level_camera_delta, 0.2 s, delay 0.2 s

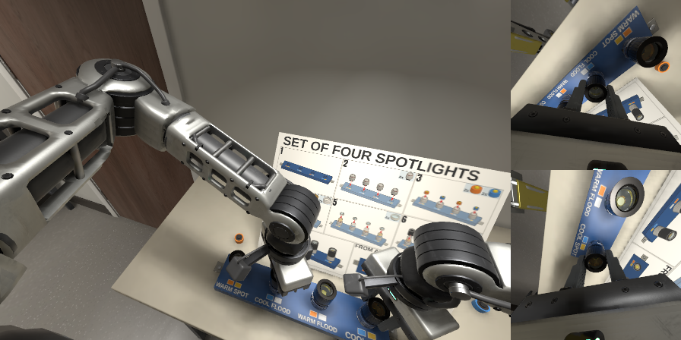R 219 435 105, 0 100 0, -27 0 96, 35. L 48 435 164, 0 100 0, -27 0 96, 35. Base. Camera 508, 0 67 74, 100 0 0

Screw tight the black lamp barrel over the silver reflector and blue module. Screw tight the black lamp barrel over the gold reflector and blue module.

R500500501500501501517 L500500500500501500517 B500500500
